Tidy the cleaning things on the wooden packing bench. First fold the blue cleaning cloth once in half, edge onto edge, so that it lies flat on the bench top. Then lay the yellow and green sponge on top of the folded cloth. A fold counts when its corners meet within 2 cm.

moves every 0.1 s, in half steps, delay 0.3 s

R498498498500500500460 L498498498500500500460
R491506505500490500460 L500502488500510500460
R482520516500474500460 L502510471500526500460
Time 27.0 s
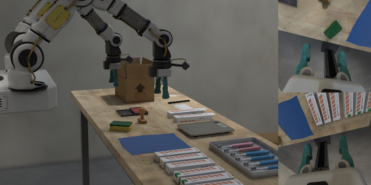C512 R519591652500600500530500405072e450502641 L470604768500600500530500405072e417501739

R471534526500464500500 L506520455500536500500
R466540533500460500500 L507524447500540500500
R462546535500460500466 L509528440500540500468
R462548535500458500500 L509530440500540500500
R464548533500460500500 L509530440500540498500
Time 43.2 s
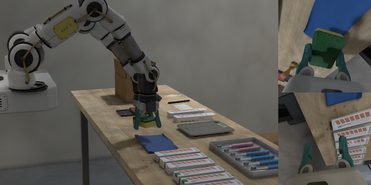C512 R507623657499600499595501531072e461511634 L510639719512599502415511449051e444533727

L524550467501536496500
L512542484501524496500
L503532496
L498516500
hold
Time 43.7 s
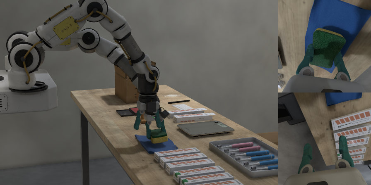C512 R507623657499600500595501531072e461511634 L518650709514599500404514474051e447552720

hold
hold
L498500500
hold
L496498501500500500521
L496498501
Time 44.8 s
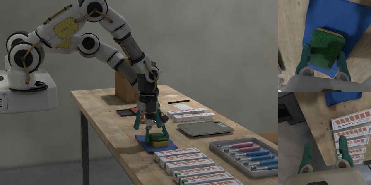C512 R507623657499600500595501531072e461511634 L518652709515599500404514474072e447554720

L496468502
L489442509
L478422517
L463412529
L451418540
L440430552
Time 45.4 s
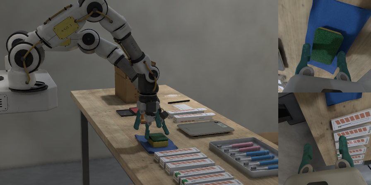C512 R507623657499600500595501531072e461511634 L516642710516599500405515474072e446542722

L431444559
L425456564
L423466564
L429474559
L438482552
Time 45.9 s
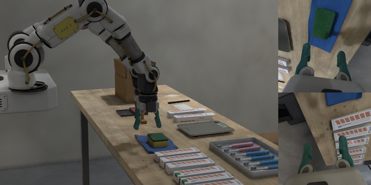C512 R507623657499600500595501531072e461511634 L503627721516599500405515474072e437520732

L456490536
hold
L492498503
L498498500
hold
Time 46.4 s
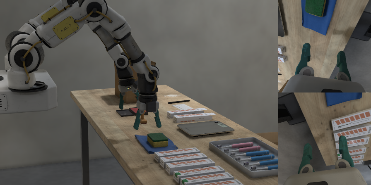C512 R507623657499600499595501531072e461512634 L489622734516599499405515474072e429512738

hold
hold
hold
hold
hold
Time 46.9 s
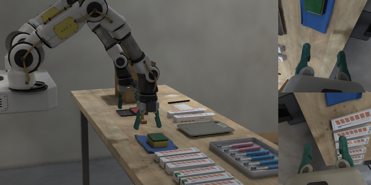C512 R507623657499600499595501531072e461511634 L489622734515599499404515474072e429512738

hold
hold
hold
hold
hold
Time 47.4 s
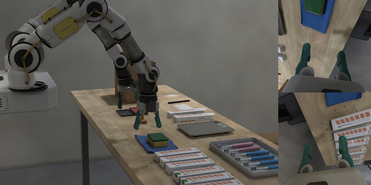C512 R507623657499600499595501531072e461511634 L489622734515599499404514474072e429512738

done
